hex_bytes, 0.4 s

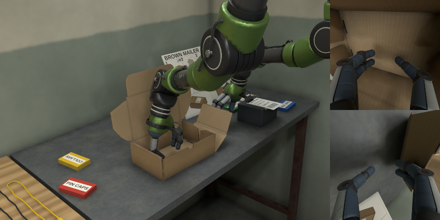R 171 519 1175, -56 77 -29, -52 -60 -61, 45, tips 0 -32 146, 12 30 146, -12 31 146. L -17 546 995, 18 95 27, -73 31 -61, 44, tips 0 31 145, 12 -30 147, -12 -30 147. Base. Camera 575, -2 38 93, 100 5 0

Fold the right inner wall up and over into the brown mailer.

7D1A338757F37EF7F1A5980080080080080080080080080080080080080080080090B800800800800800800800800800800800800
